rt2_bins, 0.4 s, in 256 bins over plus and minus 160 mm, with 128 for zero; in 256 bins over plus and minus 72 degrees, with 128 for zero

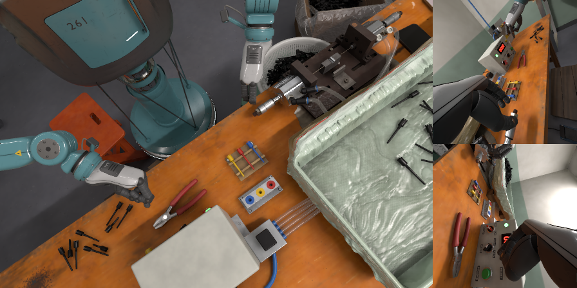R 564 -134 863, 58 -14 -80, 49 84 21, 0, tips 21 44 80, 18 48 125, 6 44 74. L 448 235 841, 4 -6 -100, -77 64 -7, 30, tips 15 -23 125, 21 -68 126, 4 -68 125. Camera 770 47 1448, -38 5 -93, 51 84 -16

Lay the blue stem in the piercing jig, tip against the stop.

0 152 93 97 104 110 172 255 128 128 128 128 128 128 128 128 128 140 112 121 123 110 100 214 128 124 127 128 130 127 128 129 128
